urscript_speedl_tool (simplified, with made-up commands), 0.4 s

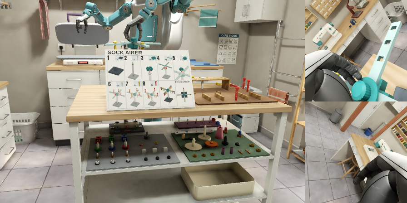R -547 -27 1863, -3 100 -4, -59 -5 -81, 27, tips 15 18 124, 15 76 125, 6 44 75. L -114 13 1466, 1 100 -1, 100 -1 -4, 48, tips 15 -15 125, 24 -78 125, 6 -78 125. Base. Camera 1208, 1 27 96, 100 -2 0

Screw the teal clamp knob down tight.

right: speedl(in_tool([0.000, 0.000, 0.000, 0.00, 0.00, 0.00]), a=5)
right: rq_move(184)
right: set_thumb([0.000, 0.000, 0.000])
right: set_index([0.000, 0.000, 0.000])
right: set_middle([0.000, 0.000, 0.000])
left: speedl(in_tool([0.003, -0.001, 0.000, 0.00, 0.01, -1.09]), a=5)
left: rq_move(127)
left: set_thumb([0.000, 0.000, 0.000])
left: set_index([0.000, 0.000, 0.000])
left: set_middle([0.000, 0.000, 0.000])
set_base([0.000, 0.000, 0.000])
